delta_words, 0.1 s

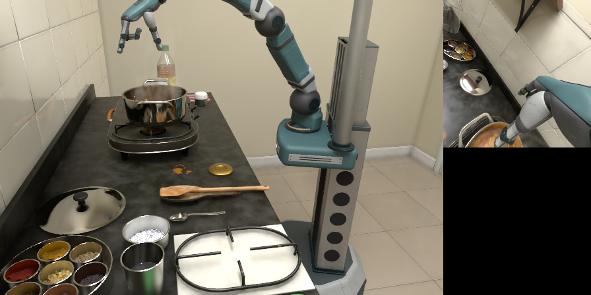R -227 148 1003, 0 100 1, -90 0 -45, 68, tips 15 -10 124, 16 103 125, 6 44 75. Base. Camera 1343, 0 41 91, 100 0 0

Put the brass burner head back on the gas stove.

R right 41 down 26 near 8 ccw 3 close 1t500500500i500500500m500500500
